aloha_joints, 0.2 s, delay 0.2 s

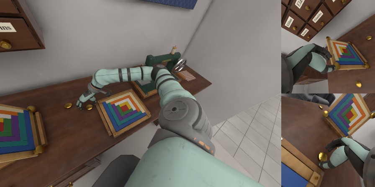R joints 56 67 -53 105 107 -55 -17, 506 -189 23, 1 4 -100, 33 94 4, 46, tips 13 10 104, 20 69 106, 6 69 106. L joints 98 66 -46 128 122 -128 126, 466 130 305, 0 0 -100, -100 0 0, 25, tips 12 -21 104, 20 -59 105, 5 -58 105. Torso joints 169. Base. Head -54 41. Camera 165 -78 522, 27 -60 -75, -79 -58 18
[1.704, 1.152, -0.809, 2.238, 2.130, -2.226, 2.194, 0.31, 0.012, -0.021, 0.104, 0.020, -0.059, 0.105, 0.005, -0.058, 0.105, 0.975, 1.177, -0.931, 1.838, 1.876, -0.959, -0.296, 0.57, 0.013, 0.010, 0.104, 0.020, 0.069, 0.106, 0.006, 0.069, 0.106, 0.169, 0.000, 0.000, 0.000, -0.949, 0.722]

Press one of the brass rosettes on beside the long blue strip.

[1.704, 1.150, -0.810, 2.237, 2.130, -2.227, 2.194, 0.31, 0.012, -0.021, 0.104, 0.020, -0.059, 0.105, 0.005, -0.058, 0.105, 0.958, 1.158, -0.935, 1.817, 1.858, -0.944, -0.317, 0.57, 0.013, 0.010, 0.104, 0.020, 0.069, 0.106, 0.006, 0.069, 0.105, 0.169, 0.000, 0.000, 0.000, -0.949, 0.722]
